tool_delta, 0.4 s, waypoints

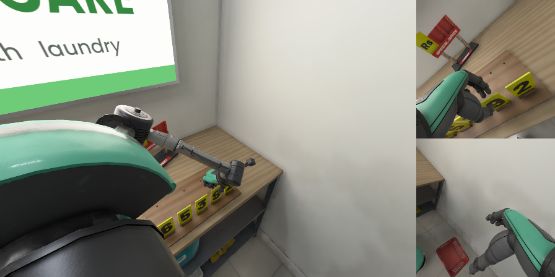R 379 107 -138, 0 100 0, 62 0 79, 96, tips 15 -12 123, 21 106 124, 4 106 125, -13 107 122, -28 104 102. L 35 578 433, 1 100 0, 60 -1 -80, 22, tips 15 -28 124, 24 -65 126, 7 -64 125, -10 -40 66, -21 -39 59. Base. Head 48 36. Camera 686, 0 59 81, 100 0 0

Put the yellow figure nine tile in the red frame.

R500500500t500500500 L500501511500500500486t500494500i500509500m500510500r500500500l500500500 E499499
